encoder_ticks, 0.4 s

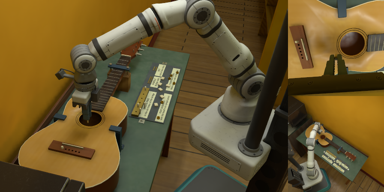R joints -60 36 80 0 64 32, 367 529 167, 0 0 -100, 47 -89 0, 7. Torso joints 429. Base. Camera -342 1083 940, 51 -61 -61, -74 -67 5
1367,2453,2963,2048,2779,2413,7,429,0,0,2048

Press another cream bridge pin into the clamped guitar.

1306,2589,2717,2050,2885,2474,0,429,0,0,2048
